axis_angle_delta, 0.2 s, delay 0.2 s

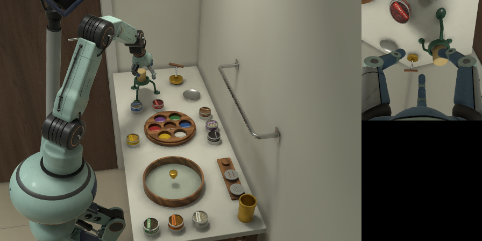R 328 492 180, 25 34 -91, -52 83 17, 77, tips 0 -47 146, 40 23 147, -40 23 147. Base. Camera 152 -1235 1247, 15 77 -62, 98 -18 2

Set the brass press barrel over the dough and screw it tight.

position: 3.2 -9.6 -0.6; rotation: -0.70 -0.70 0.12 4.4; gripper: 7.7; thumb: 0.0 0.0 0.0; index: 0.0 0.0 0.0; middle: 0.0 0.0 0.0
base: 0.0 0.0 0.0
